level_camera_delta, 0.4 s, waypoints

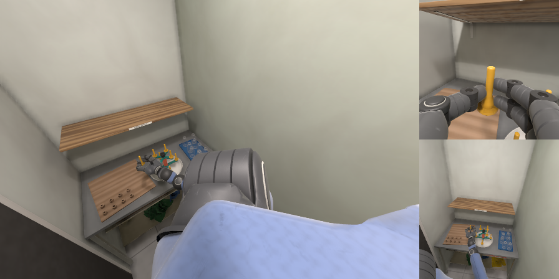R -474 724 673, -83 13 55, 56 2 83, 8, tips 0 -15 176, 15 14 177, -15 18 178. Base. Head -77 38. Camera 1760, 0 62 79, 100 0 0

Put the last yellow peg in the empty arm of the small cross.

R570525555500516500492t500518492i500486494m500485494 B500500500 E504499
